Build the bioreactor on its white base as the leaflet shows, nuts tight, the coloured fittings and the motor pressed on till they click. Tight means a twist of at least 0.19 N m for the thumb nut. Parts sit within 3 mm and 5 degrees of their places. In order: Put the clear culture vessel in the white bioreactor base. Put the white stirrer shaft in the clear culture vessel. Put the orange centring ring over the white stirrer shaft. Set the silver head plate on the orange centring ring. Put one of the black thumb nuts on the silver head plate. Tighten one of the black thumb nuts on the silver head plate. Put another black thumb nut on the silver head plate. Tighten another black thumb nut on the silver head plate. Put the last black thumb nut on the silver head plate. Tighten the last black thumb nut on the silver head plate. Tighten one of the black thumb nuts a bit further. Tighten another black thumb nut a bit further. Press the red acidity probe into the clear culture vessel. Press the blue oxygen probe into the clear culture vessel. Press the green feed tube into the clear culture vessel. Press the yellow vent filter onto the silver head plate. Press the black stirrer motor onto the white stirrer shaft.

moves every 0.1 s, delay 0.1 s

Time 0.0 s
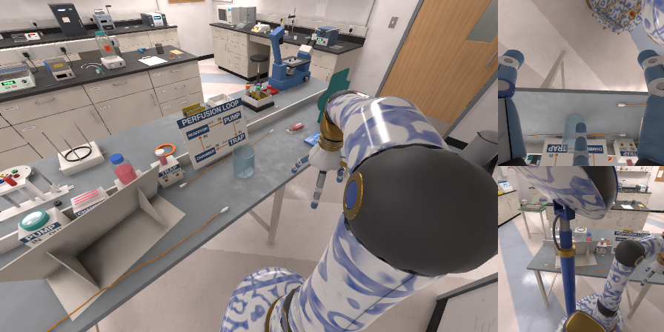C543 R552612352500600501403500478142t500418647i571541647m429541647e533532275 E487544

hold
E508500
E529499
E560497
E593495
E621494
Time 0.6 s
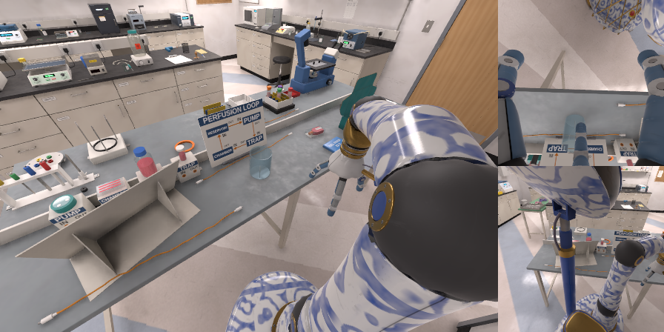C543 R576612339500600501400500498142t500418647i571541647m429541647e541532267 E499543

E640493
E649492
E646492
E633493
E609495
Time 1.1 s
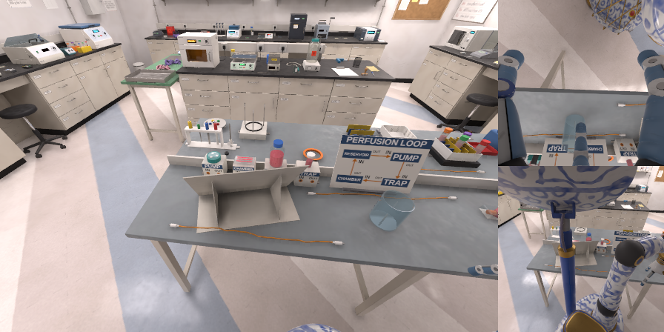C540 R629613256501600500427500568142t500418647i571541647m429541647e555533228 E543541

E576497
hold
hold
hold
hold
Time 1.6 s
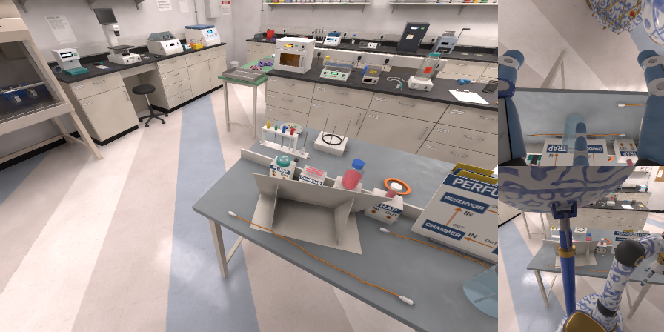C540 R632613221501600500447500585142t500418647i571541647m429541647e552533214 E558540

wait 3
E495500
E475503
E443506
E409510
E385513
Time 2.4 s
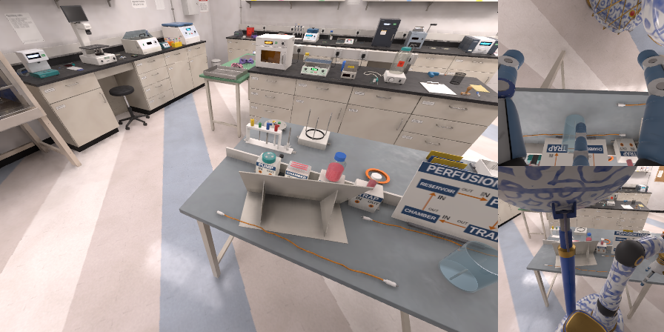C541 R630613255501600500427500569142t500418647i571541647m429541647e555533228 E543542

E377514
E387513
E414510
hold
hold
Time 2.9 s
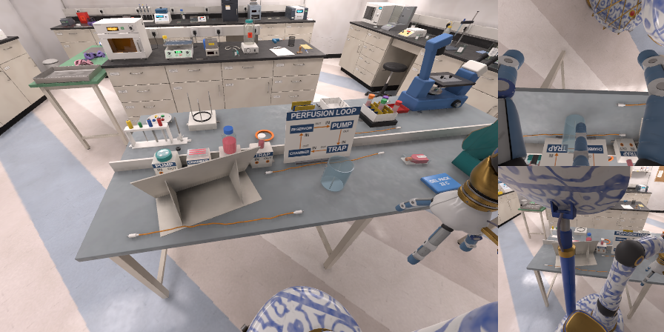C545 R603612314501600500403500526142t500418647i571541647m429541647e550532255 E515545

hold
hold
hold
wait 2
R497502514500501500500t500504500i497498500m503498500
R494505529500503500500t500505500i496498500m504498500
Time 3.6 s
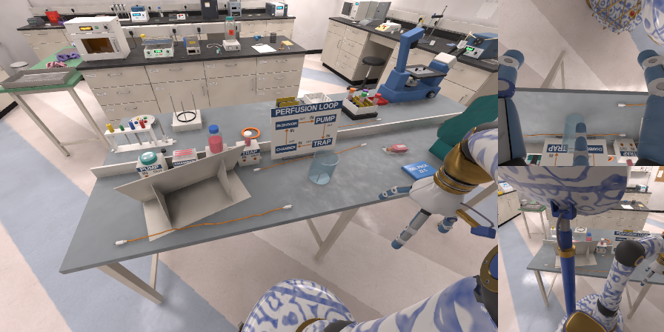C545 R601612320501600500403500526142t500421647i569540647m431540647e550532257 E514545

R492509543500504500500i496498500m504498500
R490510550501504500500t500504500i496498500m504498500
R489510553501504500500t500501501i498499501m502499501
R489510554501505500500t500510502i486492503m514492503
R489511555502505500500t500501500i500500499m500500499
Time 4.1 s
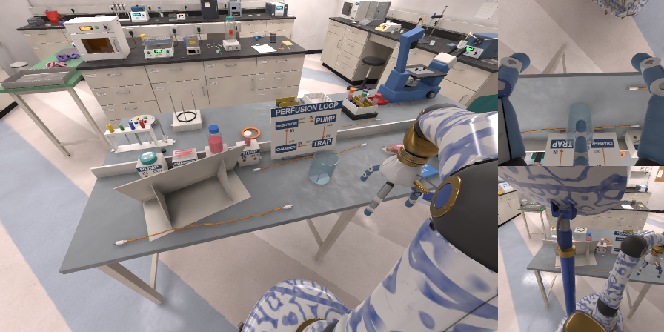C545 R596617344500600500406500533129t500427648i562536648m438536648e554536277 E514545

R489511554502505500500t500507501i489494502m511494502
R489510554502505500500t500496499i506503498m494503498
R489510555501505500500
R489510555501505500500
R489511554502505499500t500499499
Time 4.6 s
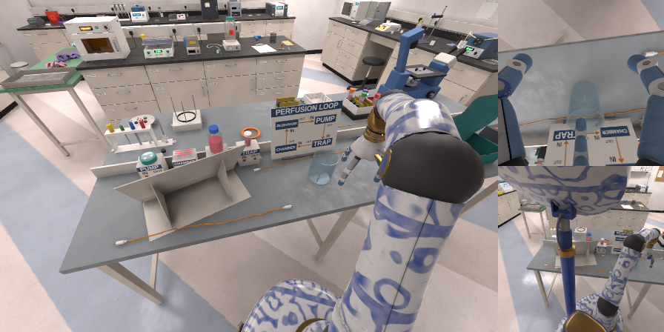C545 R590623373500600501409500542130t500426647i563536647m437536647e557548300 E514545

R489511554502504499500
R489511555502504500500
R490515554502505500500
R491519549502505500500
R493523534502503500500
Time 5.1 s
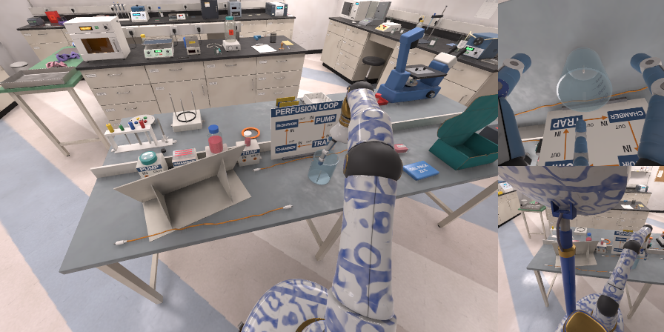C545 R584631403501600502413500550131t500426647i564537647m436537647e560573323 E514545

R497523519
R499513508
R500504503
hold
hold
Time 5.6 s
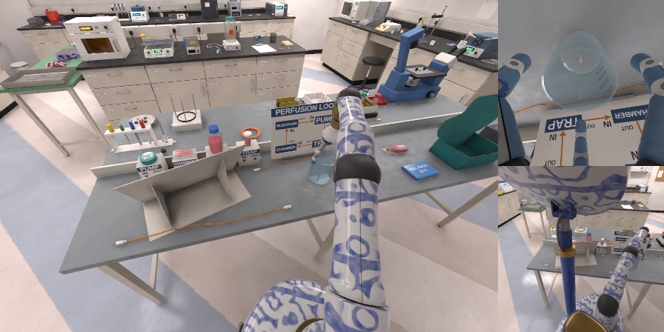C545 R583636407501600503414499550131t500426647i564537647m436537647e561581327 E514545

hold
hold
R501507500499500500500t500503500i499500500m501500500
R501514501498500501500t500508501i493496502m507496502
R501516501498501501500t500502500i499499500m501499500
R501515500t500503501i495497501m505497501
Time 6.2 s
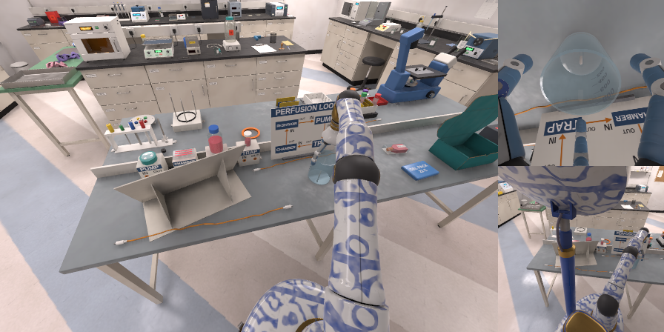C545 R584640407500600502414499550123t500431647i561535648m439535648e562584328 E514545

R500509500499500500500t500509501i488493502m512493502
Rt500498499i501501499m499501499
hold
hold
hold
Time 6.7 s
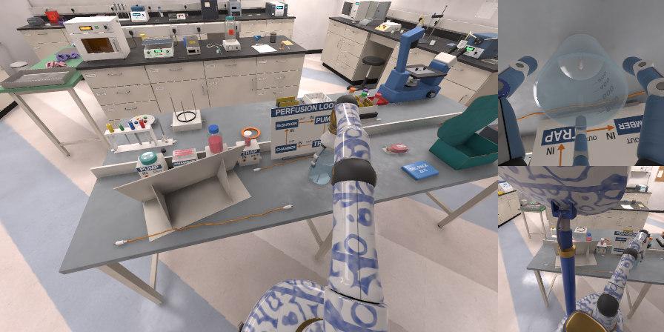C545 R584643407500600500414500551122t500430647i559534647m441534647e562586329 E514545

hold
Rt500507500i496498500m504498500
Rt500512500i491495500m509495500
Rt500512500i490494500m510494500
Ri490494500m510494500
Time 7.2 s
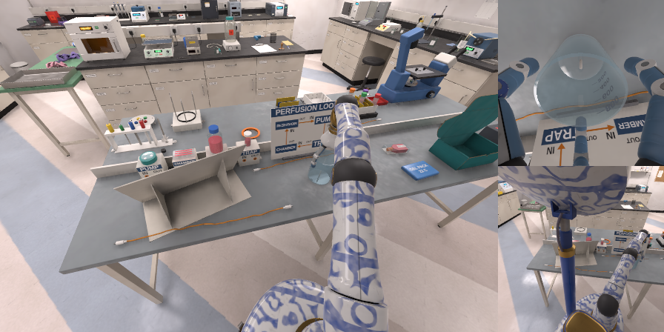C545 R584643407500600500414500551104t500441646i552530647m448530647e562586329 E514545

Rt500504500i490494500m510494500
Rt500496501i496497500m504498500
Rt500506501i485491499m515492499
Rt500517500i474485497m525486497
Rt500520499i470484495m529484495
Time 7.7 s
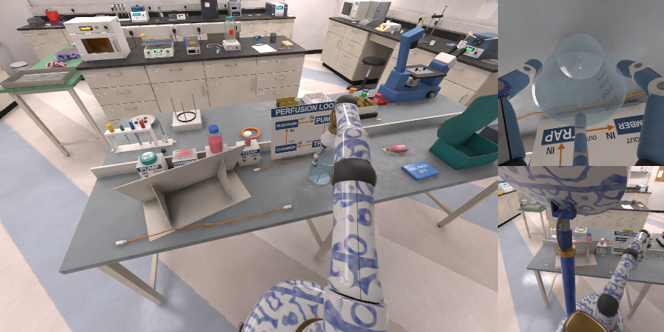C545 R584643407500600500414500551097t500441647i549527647m452527647e562586329 E514545

hold
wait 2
R500486499502504500500
R500470499503508499500
R500455499505511499500
R500448499507513499500
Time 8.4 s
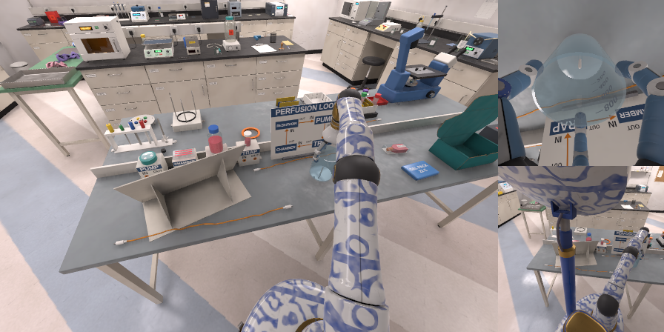C545 R584629407502600506421497561097t500441647i548527647m452527647e561580326 E514545

R500444495507515500500
R500446489505516500500
R502455477498517501500
R503465463492517503500
R504475454492516504500
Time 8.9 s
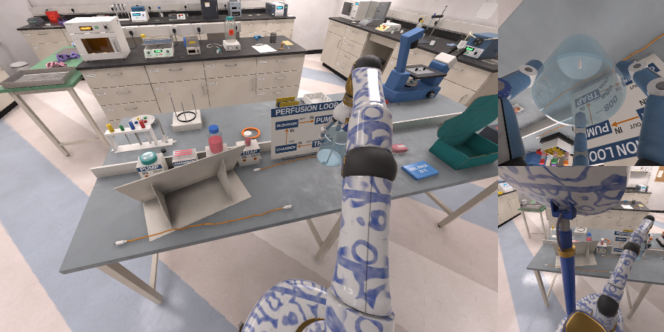C545 R584607397502600507441496581097t500441647i548527647m452527647e560567319 E514545

R504481448494515503500e485453463
R503484445496515501500e482454457
R502485445498515500500
R503485445498514500500
R504485445498514500500
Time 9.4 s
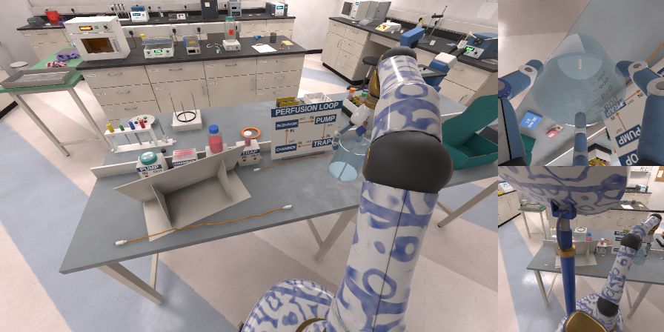C545 R586598369500600501466499594097t500441647i548527647m452527647e553544294 E514545

R504486447499515500500
R504485446499515500500
R503484446499515500500
R503485447498515500500
R504485447498514501500
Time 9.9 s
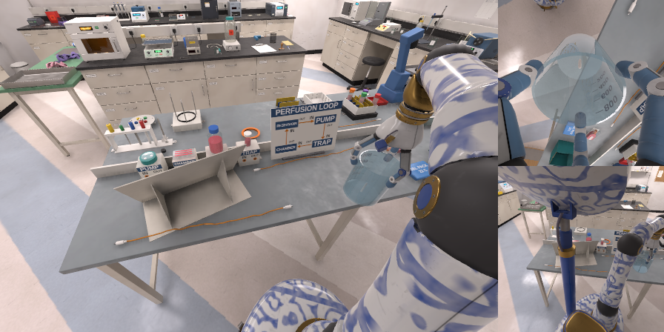C545 R588590337500600501497499600097t500441647i548527647m452527647e549533268 E514545

R504485446498514501500
R504485446499515500500
R503486448499514500500
R503488457498512500500
R502490468498509500500
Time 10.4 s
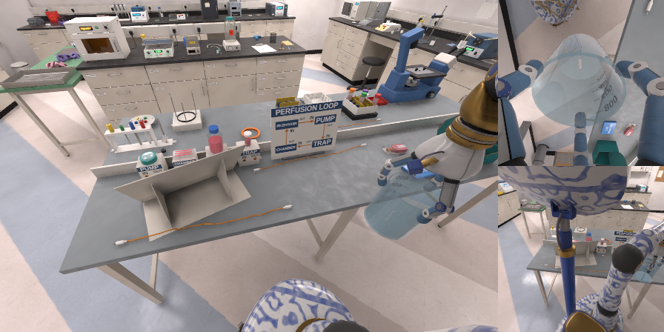C545 R590583313500600501520499598097t500441647i548527647m452527647e547532244 E514545

R502494483499505500500i472484495m529486495
R501498494
hold
hold
hold
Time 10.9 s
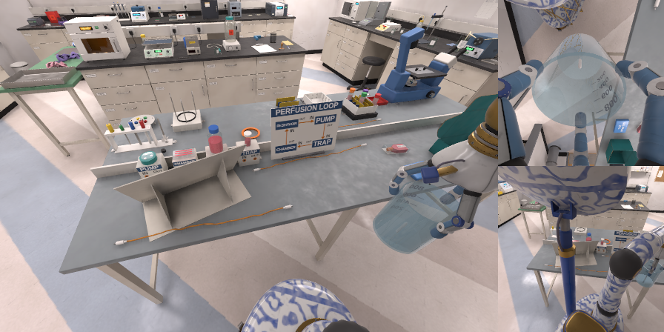C545 R590582308500600500525500597097t500441647i549527647m452527647e547532240 E514545

B499501500
B498502499
B496504497
B494506496
B492508496
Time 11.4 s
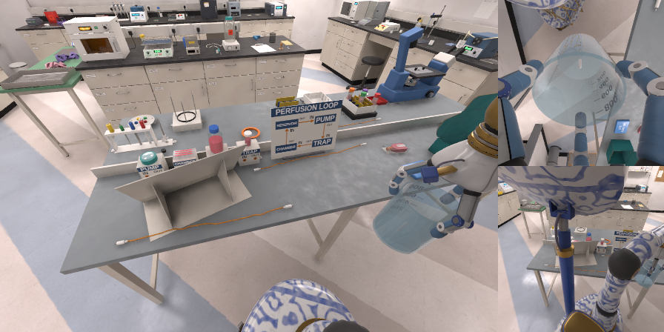C545 R590582308500600500525500597097t500441647i549527647m452527647e547532240 E514545

B491510495
B490512494
B488513493
B486515492
B484517491
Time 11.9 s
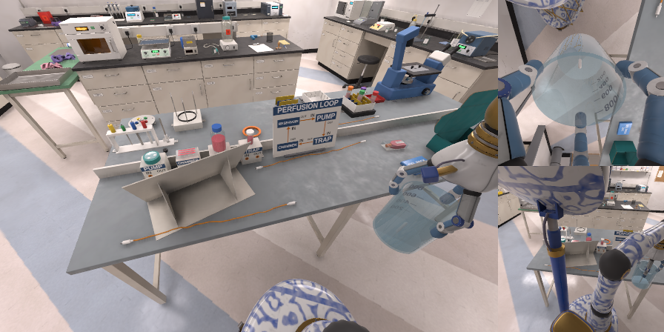C545 R590582308500600500525500597097t500441647i549527647m452527647e548532241 E514545

B483519490
B482520489
B480521488
B479523488
B478525487
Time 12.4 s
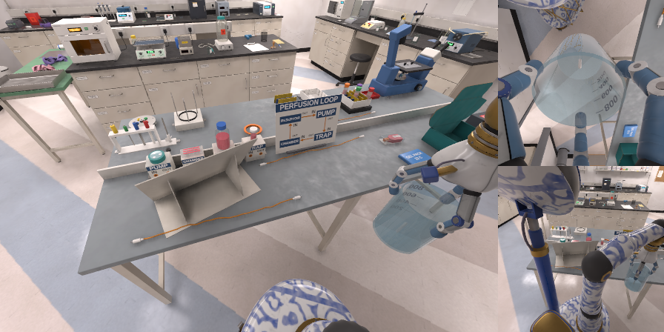C545 R590582308500600500525500597097t500441647i549527647m452527647e547532241 E514545

B476526486
B475527485
B474528485
B473530484
B472531484
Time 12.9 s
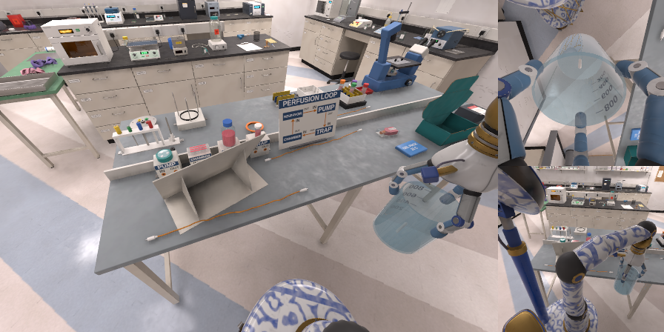C545 R590582308500600500525500597097t500441647i549527647m452527647e547532240 E514545

B471532483
B470533482
B469534482
B469534482
B468535481
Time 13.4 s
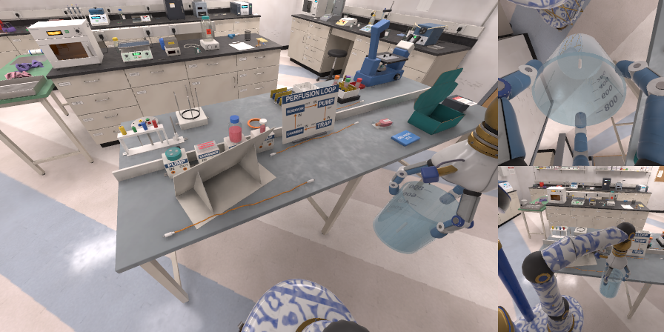C545 R590582308500600500525500597097t500441647i549527647m452527647e547532241 E514545

Ri471485495m528485495 B468536481
B468536481
B467536480
B466537480
B466537481
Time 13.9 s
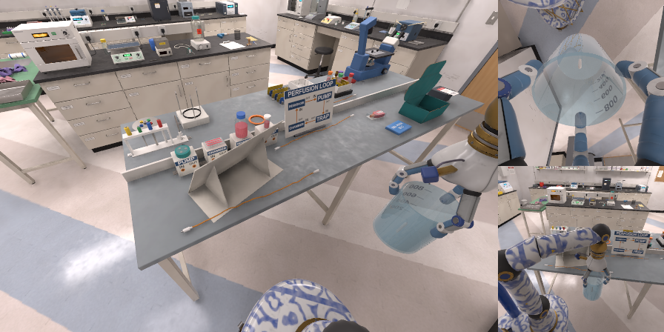C545 R590582308500600500525500597097t500441647i548527647m452527647e547532241 E514545

B466537480
B466538480
B466538480
B466537480
B467537480
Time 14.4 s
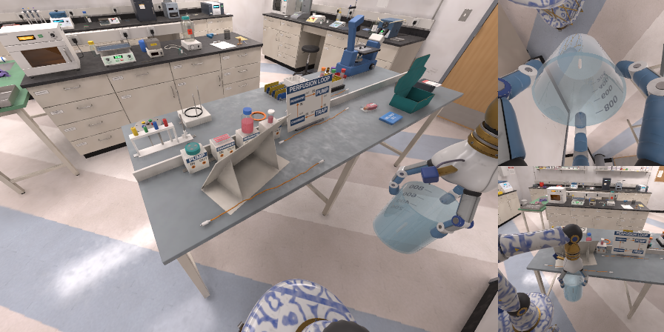C545 R590582308500600500525500597097t500441647i548527647m452527647e547532240 E514545

B467537480
B467536481
B467536481
B468535481
B469535481
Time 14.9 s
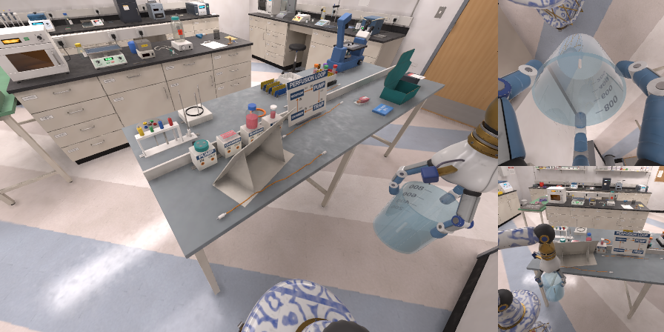C545 R590582308500600500525500597097t500441647i548527647m452527647e547532241 E514545

B469534482
B469533482
B471532483
B472531484
B473530484
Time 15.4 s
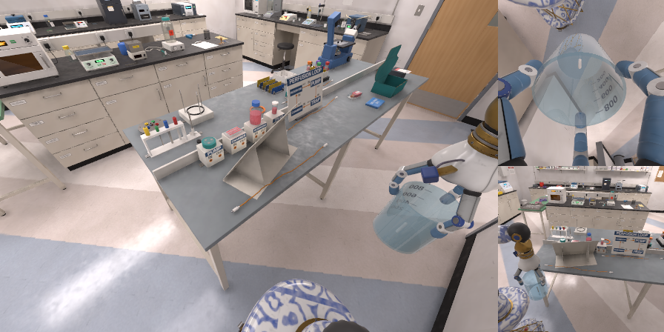C545 R590582308500600500525500597097t500441647i548527647m452527647e549532241 E514545

B473529484
B475528485
B476526486
B477525487
B478524488
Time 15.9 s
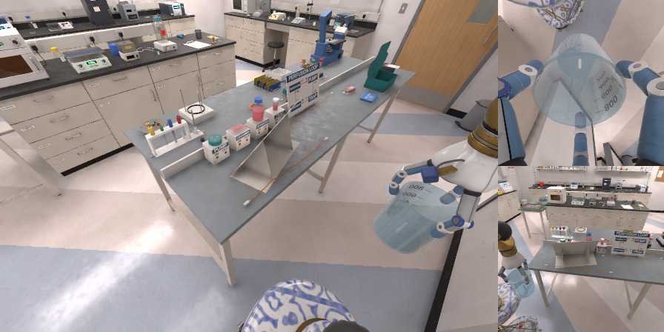C545 R590582308500600500525500597097t500441647i548527647m452527647e547532241 E514545

B480522488
B481520489
B482519490
B484518490
B486516491
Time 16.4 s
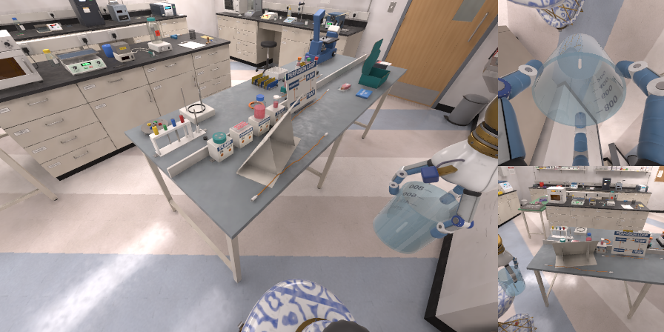C545 R590582308500600500525500597097t500441647i548527647m452527647e547532241 E514545

B487514492
B488512494
B490511495
B492509495
B494507496
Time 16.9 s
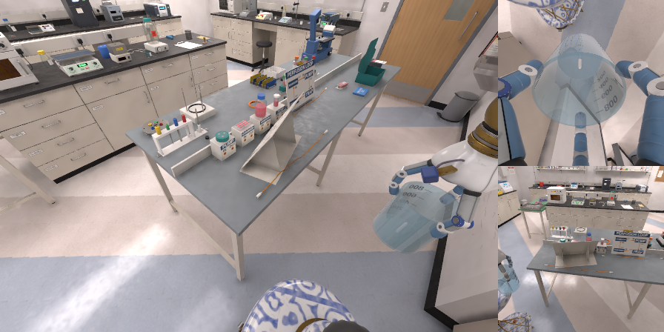C545 R590582308500600500525500597097t500441647i548527647m452527647e547532240 E514545

B495505497
B497503498
hold
B499502499
B497506497
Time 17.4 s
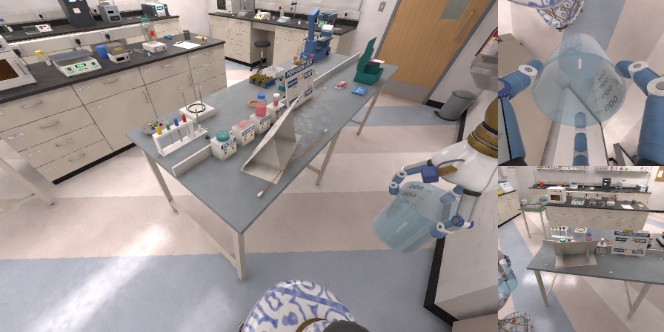C545 R590582308500600500525500597097t500441647i548527647m452527647e546532240 E514545

B495511495
B492515493
B490519491
B488523488
R499499500 B486528486
